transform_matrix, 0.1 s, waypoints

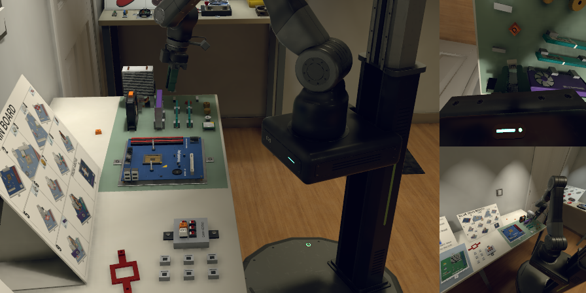R 340 -421 64, 21 -1 -98, 6 100 0, 14. Base. Camera 829 1122 705, -35 -81 -47, -92 39 0
matrix: -0.977 0.059 0.206 0.340 0.058 0.998 -0.011 -0.421 -0.206 0.001 -0.979 0.064; gripper: 0.014
base: 0.000 0.000 0.000

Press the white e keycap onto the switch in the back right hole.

matrix: -0.963 0.180 0.203 0.345 0.177 0.984 -0.035 -0.392 -0.206 0.002 -0.979 0.113; gripper: 0.011
base: 0.000 -0.001 0.000
